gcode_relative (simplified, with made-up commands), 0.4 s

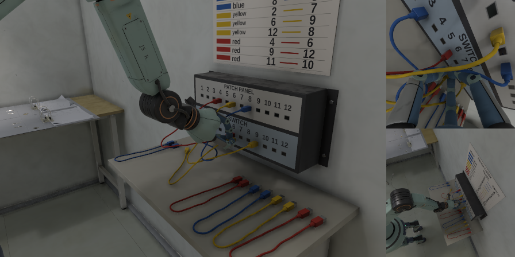R 637 8 123, 85 2 -53, 27 -88 40, 4, tips 0 -14 146, 1 1 144, -12 8 146. Base. Camera 126 -531 414, 55 76 -34, 80 -59 -3

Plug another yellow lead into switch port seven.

G91 G1 X9.5 Y-0.8 Z0.0 A-0.8 B-2.8 C0.1 S0.0
